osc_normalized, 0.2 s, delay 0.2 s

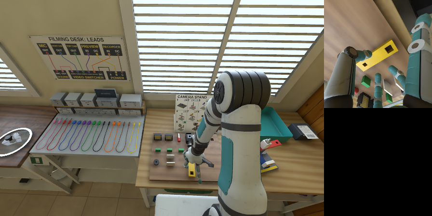R 404 18 859, 0 0 -100, 5 100 0, 58, tips 0 -37 146, 109 -36 132, 22 30 147, -22 30 146, -113 -37 129. Base. Camera 23 190 1720, 70 3 -71, 4 -100 0

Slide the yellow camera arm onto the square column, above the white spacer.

[0.000, -0.001, -0.108, 0.000, 0.000, 0.000, 0.27, 0.000, 0.000, 0.000, 0.000, 0.000, 0.000, 0.000, 0.000, 0.000, 0.000, 0.000, 0.000, 0.000, 0.000, 0.000, 0.000, 0.000, 0.000]
